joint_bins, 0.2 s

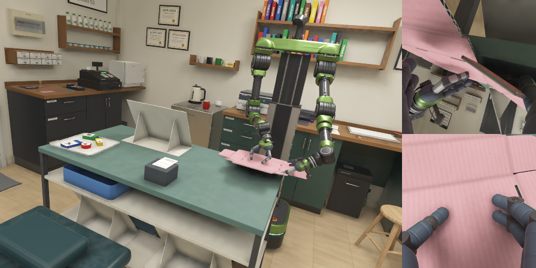R joints -26 -2 92 16 -39 97, 578 -26 882, 70 -18 -69, -14 -98 11, 56, tips 0 -35 144, 12 37 147, -12 38 147. L joints 11 45 18 61 -66 151, 636 141 893, -37 -75 -55, 93 -29 -23, 126, tips 0 75 145, 12 -74 147, -12 -74 147. Torso joints 714. Base. Camera 2053 190 1439, -88 -37 -29, -41 90 12

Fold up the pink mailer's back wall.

128 128 128 128 128 128 125 128 127 129 128 128 128 128 128 128 128 126 132 127 127 130 255 128 127 128 128 128 128 128 128 128 128 128 128 128
